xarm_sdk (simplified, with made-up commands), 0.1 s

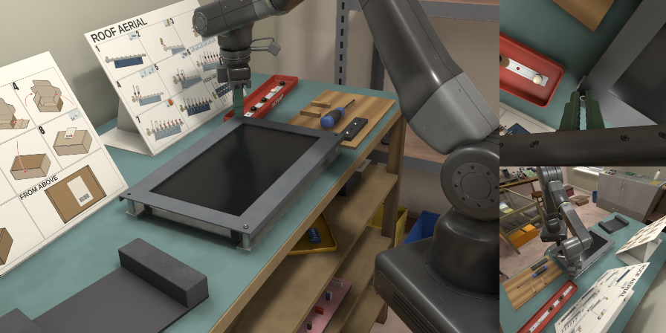R 634 205 60, 0 0 -100, -98 19 0, 7. Base. Camera -507 599 549, 83 -30 -47, -36 -93 -4
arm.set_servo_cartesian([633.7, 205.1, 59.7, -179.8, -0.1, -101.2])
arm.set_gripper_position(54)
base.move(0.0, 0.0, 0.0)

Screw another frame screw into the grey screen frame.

arm.set_servo_cartesian([633.9, 205.2, 60.0, -180.1, -0.1, -130.2])
arm.set_gripper_position(2)
base.move(-0.1, 0.0, 0.0)
